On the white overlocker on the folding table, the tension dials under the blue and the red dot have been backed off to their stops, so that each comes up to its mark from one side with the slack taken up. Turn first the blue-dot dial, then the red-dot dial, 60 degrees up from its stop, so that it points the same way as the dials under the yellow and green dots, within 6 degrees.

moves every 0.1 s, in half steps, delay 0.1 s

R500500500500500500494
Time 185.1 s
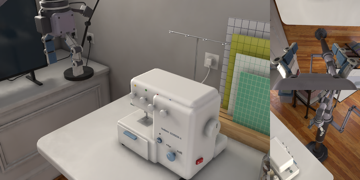C527 R453566408500600500571500430106

R510508501503498495500
R524518502508496484486
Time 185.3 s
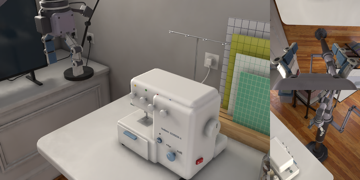C527 R454566408501600500571499430103

R536528503513494474500
R542534504516490471492
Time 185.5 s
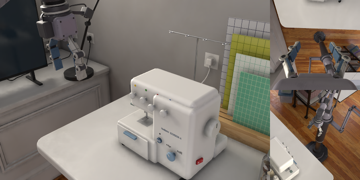C527 R457569409508600504572497431092

R547538504518490469500
R547536504518492469493
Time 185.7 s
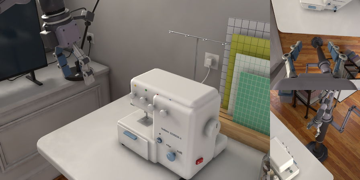C527 R462573409519598510575493434084

R547536504519490468500
R547536504517490467492
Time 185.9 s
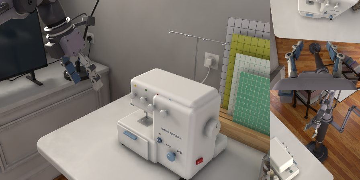C527 R467577410529594518576489435077

R547536504517492467500
R547534504518492469492
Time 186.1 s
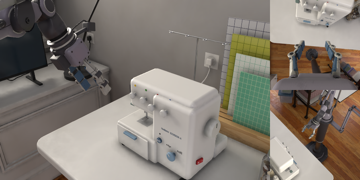C527 R472581410540588525576483437069

R547536504518490469500
R547536504519490468493
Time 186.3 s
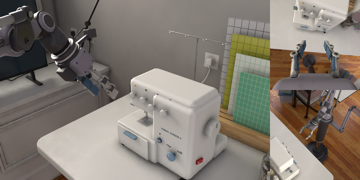C527 R477584411548581532576479439061

R546534505519492468500
R546534505516492469492
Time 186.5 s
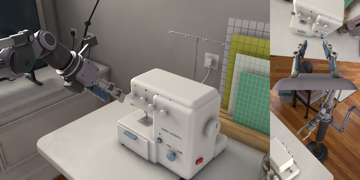C527 R482588411557572539575474440054

R547534504516490469500
R545534503518490469493
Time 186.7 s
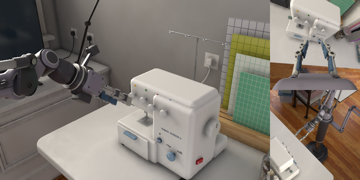C527 R487592412563563545574469441045

R545534503519492468500
R545534503516492469500
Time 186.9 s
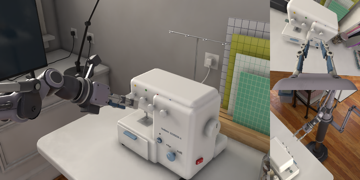C527 R492596412568552552572464441038

R545534503516492469500
R545534503518490469500
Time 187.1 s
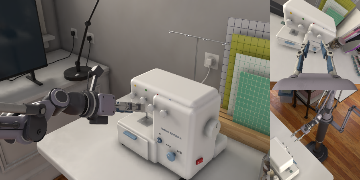C527 R497600413572540557570459441038

R541532502516490471500
R537528501513492474500
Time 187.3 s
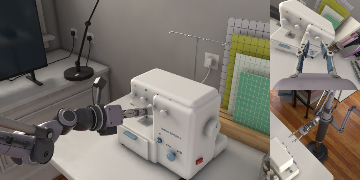C527 R502603413573527562567455441038

R528522503511496480500
R520516501507498487500
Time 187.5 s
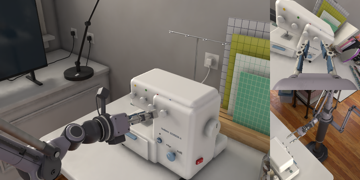C527 R506606413574517565564452440038

R510510501504498493500
R504504501
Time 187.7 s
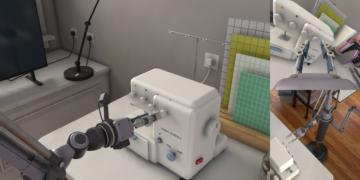C527 R508608413574513566563451440038

R502502500
R502500499500500500500
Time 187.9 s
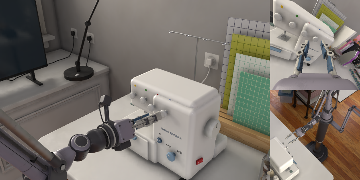C527 R508608413574512567562450440038

R500500500
hold
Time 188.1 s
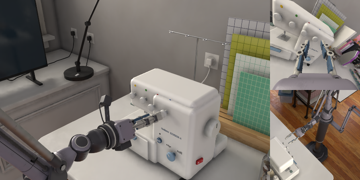C527 R508608413574511567562450440038

hold
R509502506
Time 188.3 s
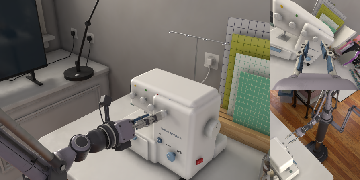C527 R508608413574511567562450440038

R521504514
R530506520
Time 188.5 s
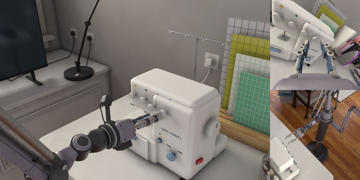C527 R509608414574511567562450440038

R530506522
R524504520
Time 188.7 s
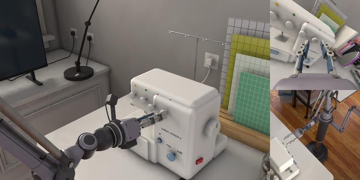C527 R512609416574512567562450440038

R518502517
R512502511
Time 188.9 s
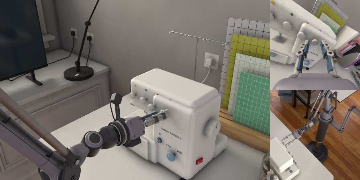C527 R515609419574511567562450440038

R507502506
hold
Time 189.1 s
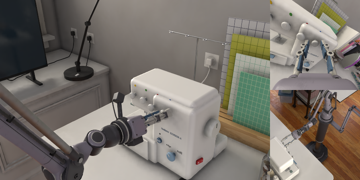C527 R516610420574512567562450440038

hold
R500500500500500500462
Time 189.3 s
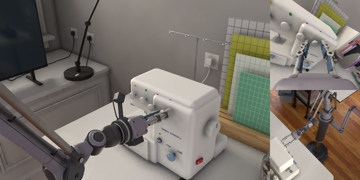C527 R516610420574512567562450440038

hold
hold
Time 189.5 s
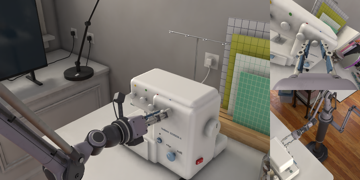C527 R516610420574512567562450440025

hold
R500500500505502503500
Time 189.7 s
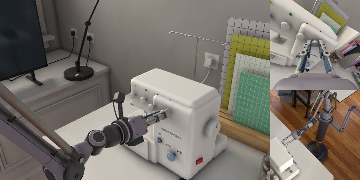C527 R516610420574512567563450440023

R500500500522504520500
R500500500540506537500
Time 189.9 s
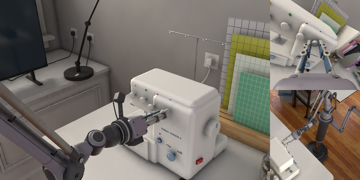C527 R516610420574511567563454438023

R500500500559510552500
R500500500569512561500
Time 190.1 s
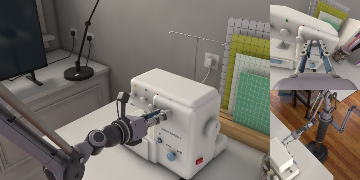C527 R516610420573512567568476430023

R500500500569512563500
R500500498563510559500
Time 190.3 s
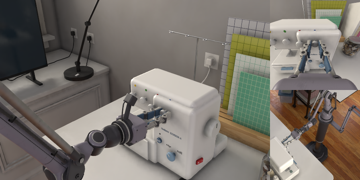C527 R516610420573511567566511426023

R499500498548508545500
R499500498533506531500
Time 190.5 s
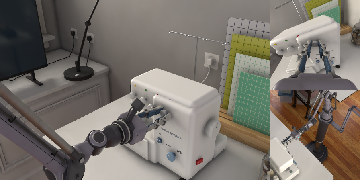C527 R516610420573511567559539429023

R498500500518504517500
hold
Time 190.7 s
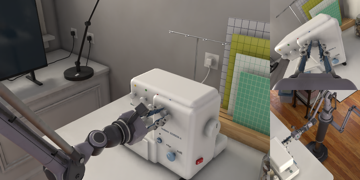C527 R516610420573511567553552433023

hold
R498500500498502500515
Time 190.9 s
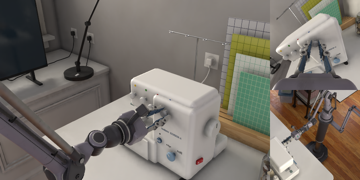C527 R516610420573511567553553434023

hold
hold
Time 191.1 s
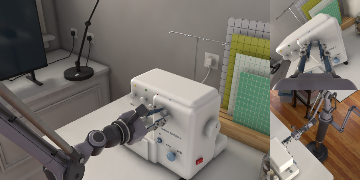C527 R516610420574511567552553433032

R500500500500500500500
hold
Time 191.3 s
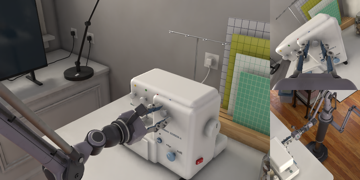C527 R516610420574511567552553433038

R494498492
R484498483
R473498483500498500500
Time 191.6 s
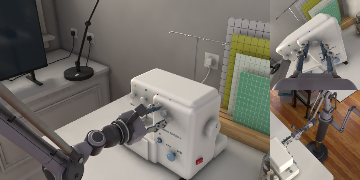C527 R515610419574511567552553433038

R468496488
R465496501500496500500
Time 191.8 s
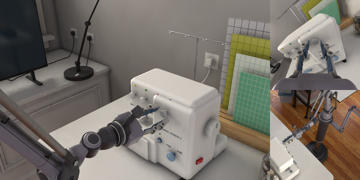C527 R513609417573511567553553433038

R462498519500492500500
R466500529500490500500
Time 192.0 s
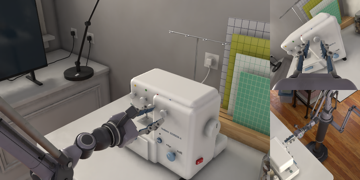C527 R509609417573511568553553434038

R474500529500492500500
R484500523500494500500
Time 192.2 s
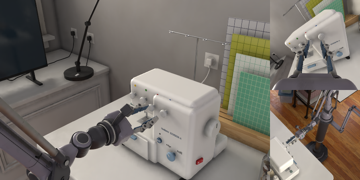C527 R505609420570511570556553436038

R490500514500496500500
R496500507
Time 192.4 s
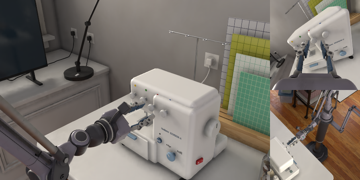C527 R503609423569511572557553437038

hold
hold
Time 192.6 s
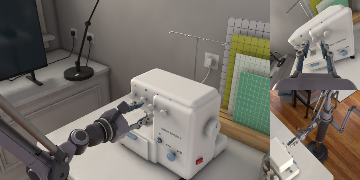C527 R503609424568511572558553438038

R502500500
R508502510
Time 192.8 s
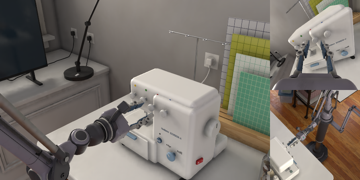C527 R503609424568511573558553438038

R515504522
R518504525
